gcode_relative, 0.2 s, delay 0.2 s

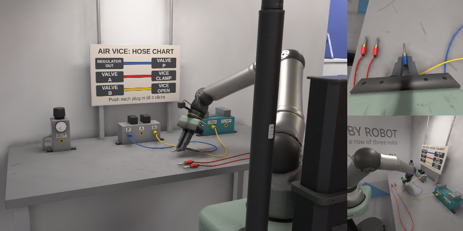R 512 73 38, -14 51 -85, 97 25 -1, 13. Base. Camera -667 639 438, 89 -40 -20, -41 -91 2

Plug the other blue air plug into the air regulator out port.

G91 G1 X11.9 Y48.4 Z14.4 A-2.1 B0.9 C-10.5 S0.0
